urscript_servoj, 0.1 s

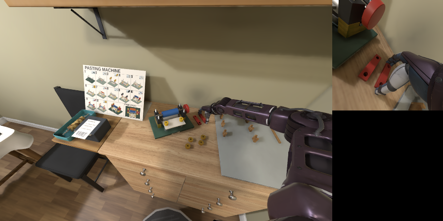R joints 88 60 -111 83 74 -32 27, 576 -327 14, 0 0 -100, 99 13 1, 71, tips 12 -2 105, 20 81 105, 5 81 105, -8 33 50, -18 33 45. Torso joints 700. Base. Camera 133 -17 527, 72 -12 -68, -16 -99 0
servoj([1.5295, 1.0495, -1.9378, 1.4474, 1.2958, -0.5549, 0.4700])
rq_move(31)
set_thumb([0.012, -0.002, 0.105])
set_index([0.020, 0.081, 0.105])
set_middle([0.005, 0.081, 0.105])
set_ring([-0.008, 0.033, 0.050])
set_little([-0.018, 0.033, 0.045])
set_torso([0.700])
set_base([0.000, 0.000, 0.0000])

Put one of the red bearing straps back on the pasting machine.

servoj([1.5635, 1.0659, -1.9244, 1.4725, 1.3122, -0.5975, 0.4563])
rq_move(79)
set_thumb([0.013, 0.020, 0.105])
set_index([0.019, 0.070, 0.107])
set_middle([0.005, 0.070, 0.105])
set_ring([-0.008, 0.033, 0.048])
set_little([-0.018, 0.034, 0.043])
set_base([0.000, 0.000, -0.0001])
